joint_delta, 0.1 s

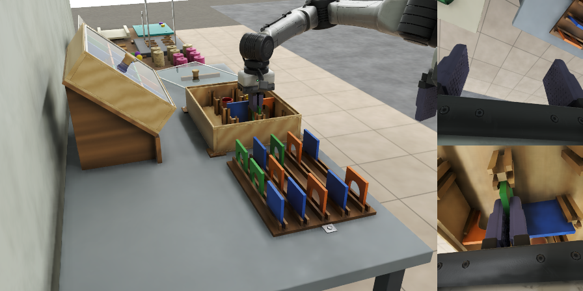R joints 111 100 -122 118 81 -82 -56, 324 -531 871, 0 0 -100, 97 -26 0, 5. L joints 104 34 -85 114 106 -97 81, 436 107 1081, 0 0 -100, 0 -100 0, 94. Torso joints 267. Base. Camera 1001 388 1330, -45 -76 -46, -85 52 -2

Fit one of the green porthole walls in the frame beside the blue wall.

R497497496498498506501515 B500500500
